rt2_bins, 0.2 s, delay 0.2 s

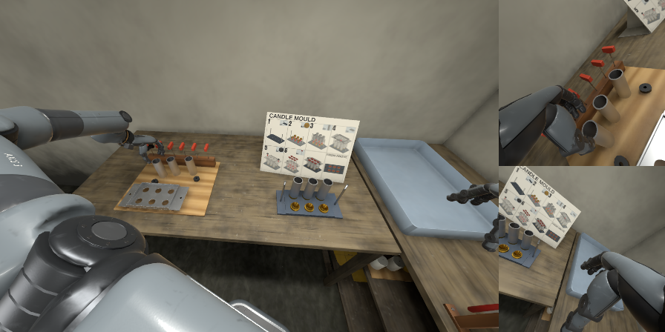R 515 -329 298, 0 -1 -100, 99 15 -1, 96, tips 17 -13 122, 29 106 123, 6 107 125, -18 107 121. L 440 692 135, -1 0 -100, -100 -1 1, 49, tips 17 -14 124, 27 -79 125, 6 -79 125, -13 -40 67. Base. Head 27 45. Camera 123 37 646, 63 32 -70, 46 -89 0

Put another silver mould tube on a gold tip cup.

0 128 128 128 128 128 128 0 128 128 128 128 128 128 128 128 128 128 128 128 126 128 119 128 128 128 125 128 128 128 128 128 128 128 128 128 128 128 128 128 128 128 128 128
